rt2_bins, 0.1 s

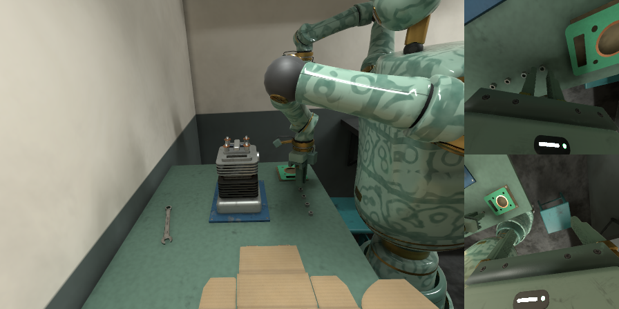R 301 -412 297, 0 0 -100, 0 -100 0, 110. L 314 -87 41, -1 0 -100, -44 -90 0, 21. Base. Camera 380 678 458, 20 -90 -38, -98 -19 -6

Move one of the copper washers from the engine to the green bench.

0 128 128 128 128 128 128 0 133 131 140 128 128 120 199 128 128 128
